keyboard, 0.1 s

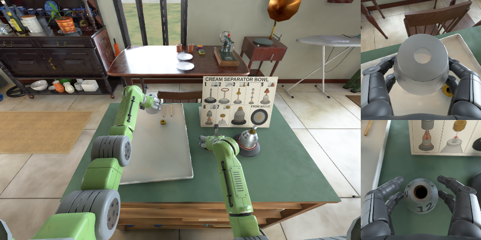R 163 655 485, -3 71 70, 100 0 5, 70, tips 19 -43 147, 18 42 147, -18 45 146, -18 -46 147. L -177 599 712, 18 77 62, 96 0 -28, 91, tips 19 55 147, 18 -52 147, -18 -52 147, -18 53 147. Base. Camera 691, 0 72 70, 100 0 0

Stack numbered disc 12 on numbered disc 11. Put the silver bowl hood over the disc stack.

R> r9 L> x15
